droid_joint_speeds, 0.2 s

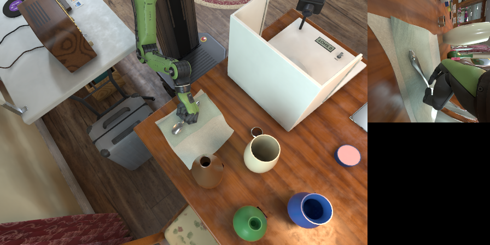R joints 17 28 105 -79 -26, 559 -409 9, 9 -68 -73, 98 20 -8, 4, tips 17 33 107, 18 59 109, 6 45 63, -10 43 56. Torso joints 553. Camera 951 -541 983, -37 12 -92, 61 78 -14

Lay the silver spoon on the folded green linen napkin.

[0.00, 0.00, 0.00, 0.00, 0.00, 0.96, 0.000, -0.022, 0.009, -0.005, 0.023, 0.011, 0.000, 0.000, 0.000, 0.000, 0.000, 0.000, 0.000]
